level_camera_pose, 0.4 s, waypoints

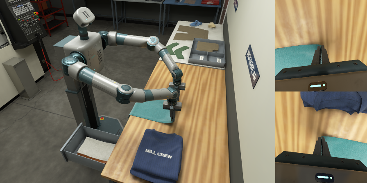R 250 1057 947, 12 99 -4, -94 13 32, 4. L 324 1059 1181, 12 99 -4, 94 -13 -32, 5. Base. Camera 1941, -1 63 77, 100 2 0
R563764487512599496406513532004 L581765545512599496594487468005 B500500500

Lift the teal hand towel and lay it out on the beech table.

R564770486517598494407518532005 L582770545516599494593483468003
